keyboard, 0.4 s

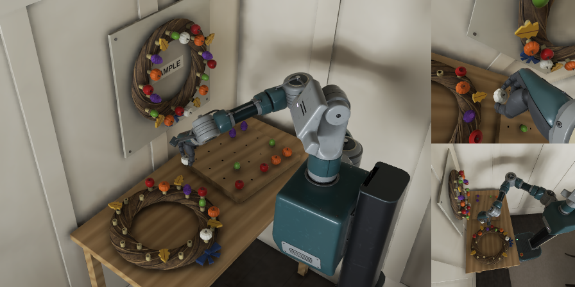R -94 1164 1374, -2 100 2, -51 -2 86, 21, tips 15 21 124, 15 71 125, 6 44 66, -10 42 58, -22 40 53. Base. Camera 1317, 0 62 78, 100 0 0

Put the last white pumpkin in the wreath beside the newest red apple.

> a81 s72 x15
